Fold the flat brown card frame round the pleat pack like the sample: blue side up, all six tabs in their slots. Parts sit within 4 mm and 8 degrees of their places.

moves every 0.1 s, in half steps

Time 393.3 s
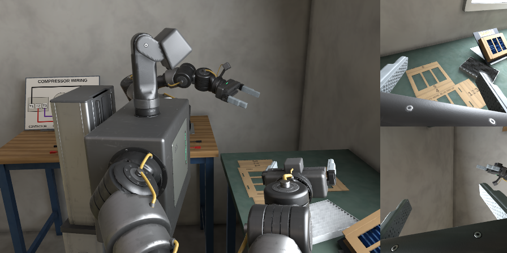C518 R559582420541507591410520539110e508610309 L555577553583528451447513416110e436573600

hold
R500496500 L500496500
R500490500e500490500 L500490500e500490500
R500480500e500478500 L500480500e500478500
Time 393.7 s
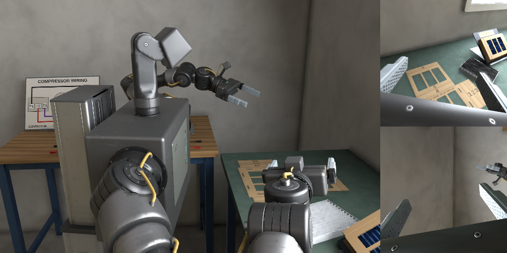C518 R559581420541507591410520539110e508609309 L555576553583528451447513416110e436572600

R500468500e498468500 L500468500e500466500
R500458500e498458500 L500458500e500458500
R500448500e500450500 L500448500e500450500
R500444500e504446499 L500442500e500448500
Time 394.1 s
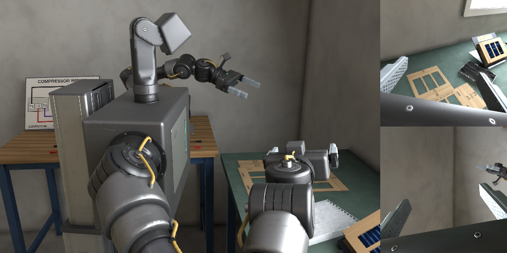C518 R559572421541507591410520539110e508601309 L555567553583528451447513416110e436564600

R500444500e504448499 L500444500e500450500
R500448500e504450499 L500448500e500452500
R500454500e500456500 L500456500e500456500
R500458500e498456500 L500456500e500456500
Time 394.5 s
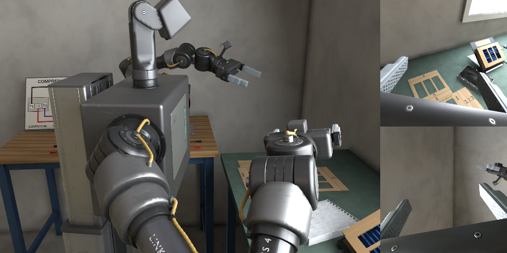C518 R559562420541507591410520539110e509590309 L555558553583528451447513416110e437554600

R500456500e498456500 L500454498e500454500
R500454500e500454500 L500452498e500452500
R498454498e500454500 L500454500e500456500
R500456500e500456500 L500456500e500458500
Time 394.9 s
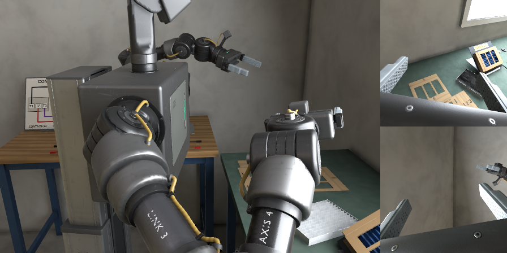C518 R559553420541507591410520539110e509581309 L555548552583528451447513416110e437545600

R500454500e500456500 L500456500e500456500
R500456500e500456500 L500456500e500456500
R500458500e498458500 L500458500e498458500
R500456500e500456500 L498456500e498456500
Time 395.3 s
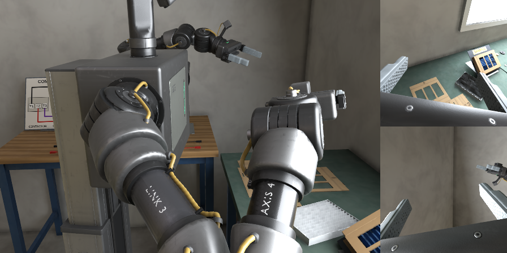C518 R559543420541507591410520539110e509572309 L555538552583528451447513416110e437536600

R500452500e500454500 L500454500e498454500
R500454500e500452500 L500454500e500452500
R500456500e498454498 L500456500e500454500
R500454500e500454500 L500452500e500454500
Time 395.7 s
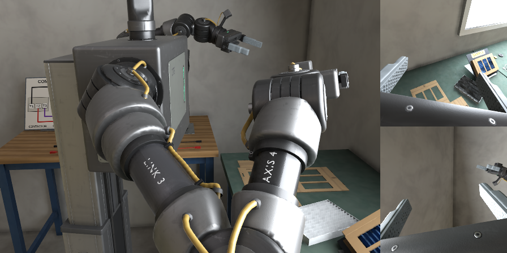C518 R559535421541507591410520539110e509563309 L555530553583528451447513416110e437526600

R500454498e500456500 L500454500e500456500
R498462500e498462500 L500462500e500460500
R500472500e494468499 L500472500e498466500
R500484500e494480501 L500484500e498480498
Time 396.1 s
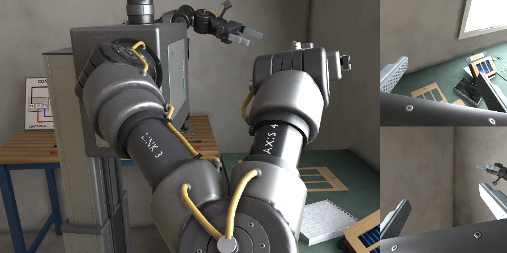C518 R559527420541507591410520539110e508555309 L555522553583528451447513416110e436518600

hold
L500498500
hold
hold
hold
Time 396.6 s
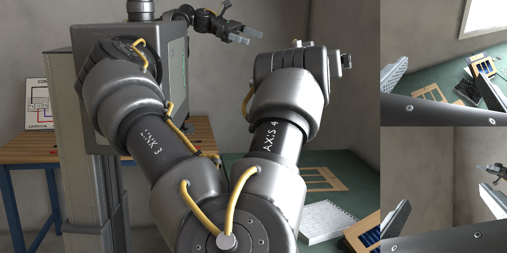C518 R559526420541507591410520539110e508554309 L555521553583528451447513416110e436517600

B500500498
B499500491
B498500479
B496500466
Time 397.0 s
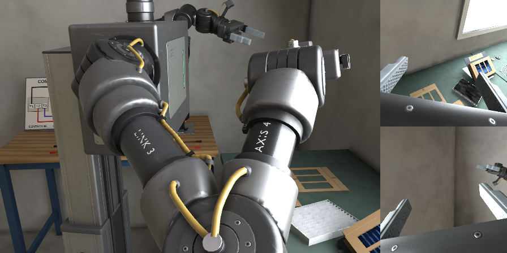C518 R558526418543507590411520541110e504554308 L557521550581528449444513418110e440517600

L499498496 B495500455
R497498496 B493500446
L499500496 B492500437
R498500498 L500500498 B492500430
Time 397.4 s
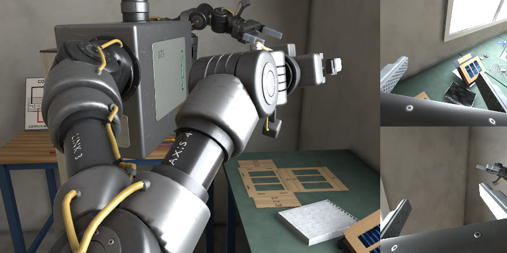C518 R548526403557507582419520554110e478554303 L567521534573528438433513427110e460517602

B491501423
R500500498 B491501421
B491501420
L500498500 B491501422
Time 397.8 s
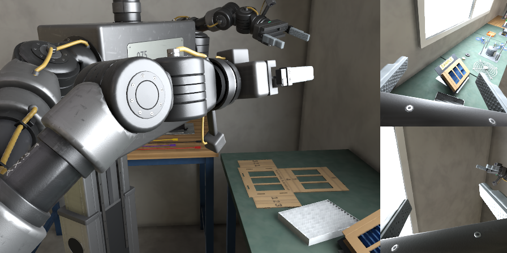C518 R532526386572507569431520570110e439554303 L578521511559528424419513442110e490517598

B491501424
B491501428
B492501437
B494500446
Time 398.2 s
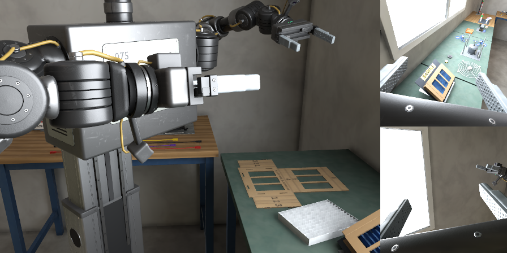C518 R510526371586507550450520584110e403554311 L584521481539528412408513463110e516517589

L498500502 B495500456
B496500465
R502500502 B497500477
L500500502 B499500490
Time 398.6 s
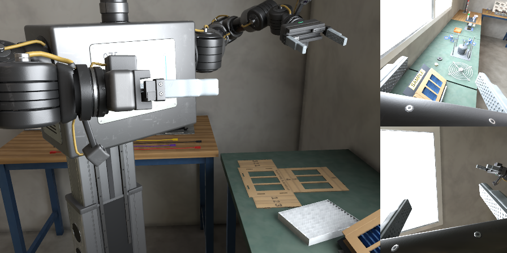C518 R499526366591507540459520589110e386554317 L584521468529528409405513473110e527517582

R504500501 L501500504 B495500499
R504500501 B485500503
B472500504
B461500506
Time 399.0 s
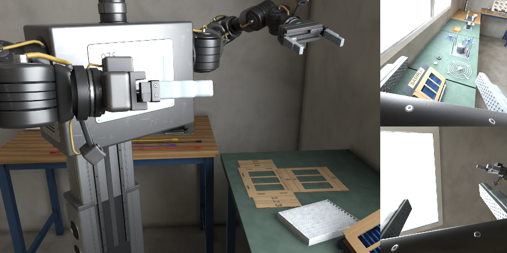C518 R497527370591507541459520589110e383554322 L581522471529529409404512473110e523517587

B451500507
B443500509
B438499509
B435499510
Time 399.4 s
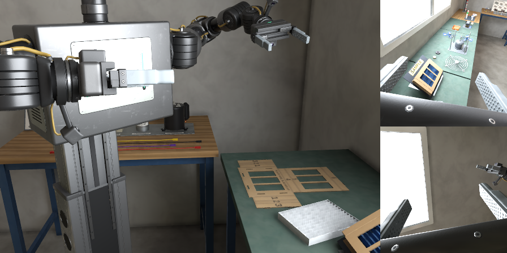C518 R484526387590507542457520588110e371554338 L567521490531528409405513471110e505517606

B434499508
B435500507
B437500507
B443500507
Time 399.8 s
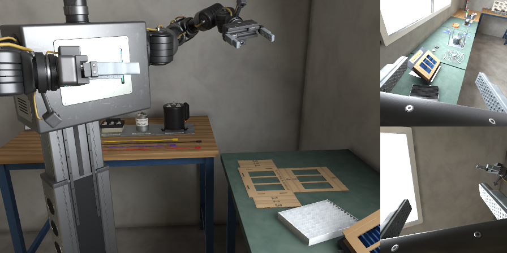C518 R465526412589507545455520587110e356554357 L545521517534528410406513469110e484517628

B450500508
B461500506
B471500505
B483500503
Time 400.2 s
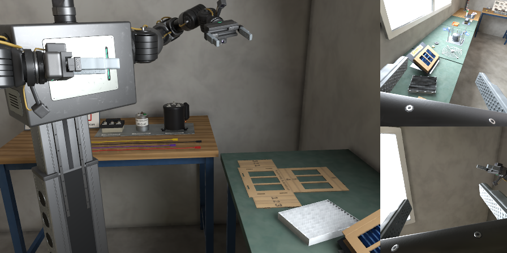C518 R455526426588507546453521586110e347554369 L533521533535528411406513467110e469517642

hold
R505502493
hold
hold
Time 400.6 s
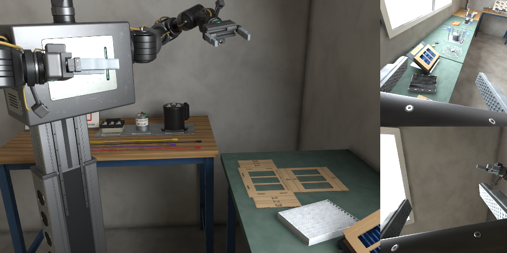C518 R455526426588507547453520586110e346554370 L533521533535528411407513467110e468517644

hold
hold
hold
hold
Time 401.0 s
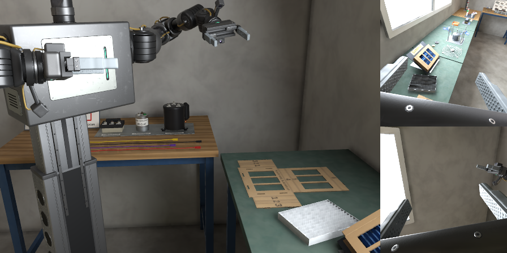C518 R454526427588507546453520586110e346554370 L532521534535528411407513467110e468517643

hold
B500500504
B500500513
B500500525
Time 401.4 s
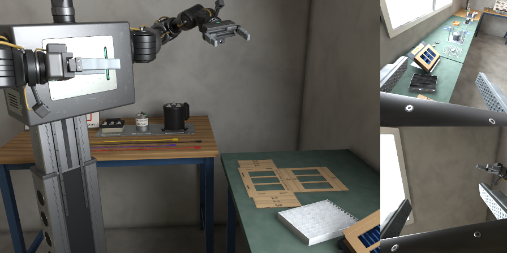C518 R456526427588507548452520585110e348554369 L532521535537528411407513466110e466517644

L501500504e488480500 B500500536
R502500502 Le488480500 B500500546
R502500502 B500500554
B500500562
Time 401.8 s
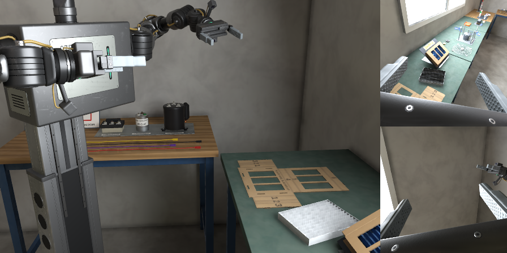C518 R467526436581507558442520579110e367554364 L529521553547528417412513454110e448514652

L498500502 B500500569
B500500574
R500498502 B500500578
B500500581
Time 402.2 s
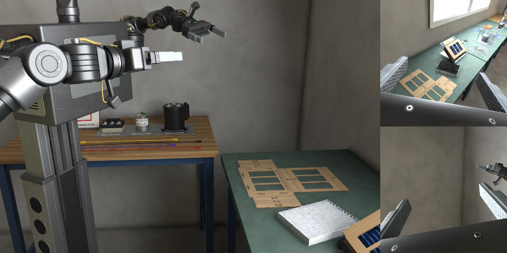C518 R483526453566507574426520564110e401554362 L518521581564528429424513436110e418514660

B500500581
B500500582
B500500579
B500500574
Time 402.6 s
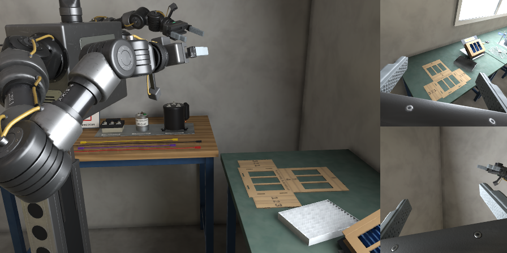C518 R495526476547507588413520545110e438554368 L499521608579528446441513420110e383514662

B500500568
B500500563
B500500556
B500500546
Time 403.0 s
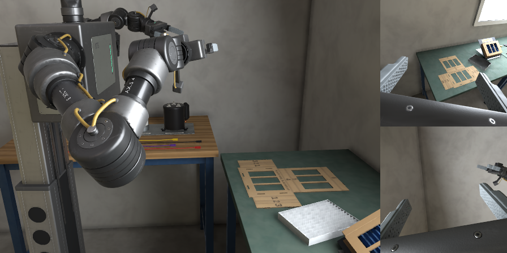C518 R501526496530507595406520528110e465554379 L480521626588528462457513410110e356515657

R500500498 B500500535
L502500498 B500500524
B500500514
R499500496 L504500497e508520511
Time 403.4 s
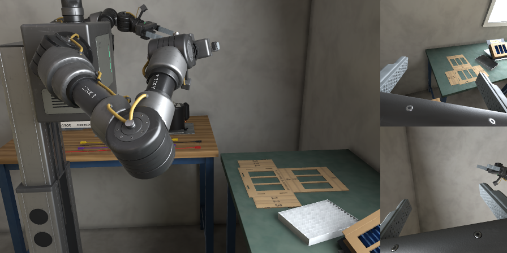C518 R503526504522507597404520520110e476554385 L471521633591528469465513407110e345514653

hold
hold
L500500500
hold
hold
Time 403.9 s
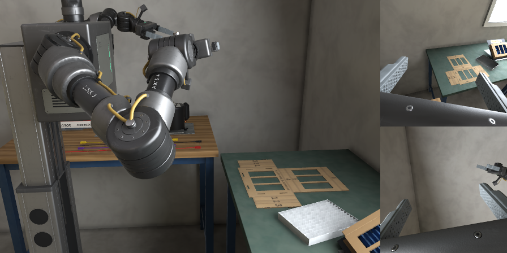C518 R502526504522507597404520520110e475554384 L472521632591528469465513407110e346517655

hold
hold
R528504500508508513500 L530494499498502498500
R559510499517518528489 L563486500493504497500
R579520500520522537500 L587486497491504495500
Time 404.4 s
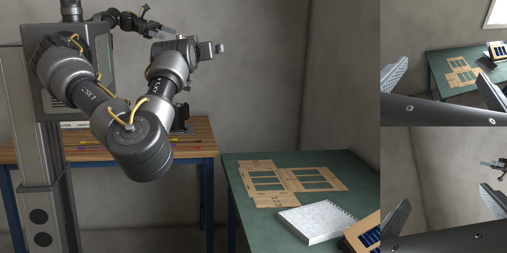C518 R507527504527504596404511526110e475556385 L477520632591527467463511408110e353516660

R585528499521524541478 L592490496489504496496
R584536493521526541500 L592494490489504496500
R581542487523528543489 L589496484487502496494
R580552483523528545500 L590500478483502495500
